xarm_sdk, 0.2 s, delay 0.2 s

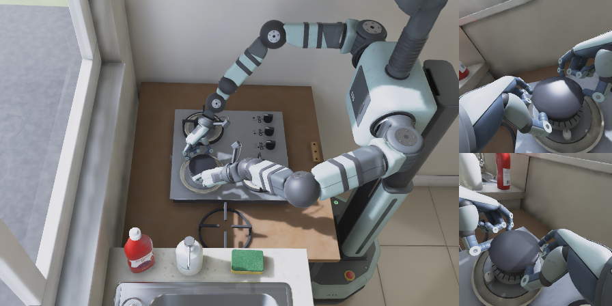R 602 6 100, -19 52 -83, 94 35 0, 29, tips 10 12 90, 12 71 91, 6 37 57, -9 35 51. L 579 73 99, 19 -51 -84, -94 -34 0, 28, tips 13 -12 90, 13 -68 91, 5 -37 62, -8 -34 56. Base. Camera 612 920 1429, -7 -58 -81, -100 3 6
right.set_servo_cartesian([602.5, 5.7, 100.3, 179.8, -33.8, 110.3])
right.set_gripper_position(305)
right.move_thumb(10.2, 12.5, 90.2)
right.move_index(12.4, 71.4, 91.5)
right.move_middle(5.8, 36.6, 57.2)
right.move_ring(-8.8, 34.8, 51.0)
left.set_servo_cartesian([579.3, 73.2, 98.8, -179.8, -32.8, -70.3])
left.set_gripper_position(300)
left.move_thumb(12.6, -11.5, 90.4)
left.move_index(12.9, -68.2, 91.0)
left.move_middle(5.3, -36.9, 61.8)
left.move_ring(-8.2, -33.6, 56.0)
base.move(0.0, 0.0, 0.0)

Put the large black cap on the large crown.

right.set_servo_cartesian([597.1, 10.7, 86.7, 179.9, -34.1, 110.7])
right.set_gripper_position(149)
right.move_thumb(14.7, 15.1, 90.3)
right.move_index(12.3, 64.8, 90.7)
right.move_middle(5.8, 36.6, 57.1)
right.move_ring(-8.8, 34.9, 50.9)
left.set_servo_cartesian([578.9, 64.7, 88.0, -179.8, -33.3, -70.3])
left.set_gripper_position(291)
left.move_thumb(17.6, -10.5, 90.4)
left.move_index(13.9, -64.9, 92.0)
left.move_middle(5.4, -37.0, 61.1)
left.move_ring(-8.2, -33.6, 55.4)
